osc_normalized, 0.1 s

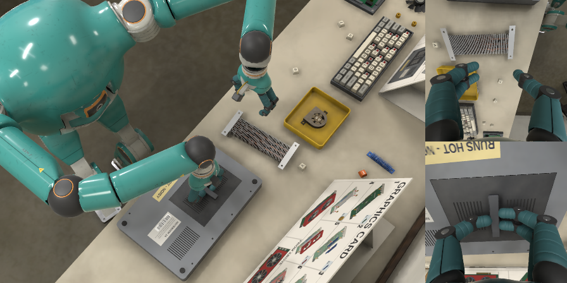R 533 95 828, 2 1 -100, -19 98 1, 9, tips 0 -15 128, 12 11 129, -12 11 130. L 456 326 934, 1 1 -100, -98 -18 -1, 60, tips 0 39 145, 12 -37 147, -12 -38 147. Base. Camera 947 -179 2123, -36 26 -90, 65 76 -3

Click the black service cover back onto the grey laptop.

[0.000, 0.000, 0.000, 0.000, 0.000, 0.000, 0.79, 0.000, -0.008, 0.002, 0.000, 0.013, 0.001, 0.000, 0.013, 0.001, 0.000, 0.000, 0.000, 0.000, 0.000, 0.000, 0.05, 0.000, 0.000, 0.000, 0.000, 0.000, 0.000, 0.000, 0.000, 0.000, 0.000, 0.000, 0.000]
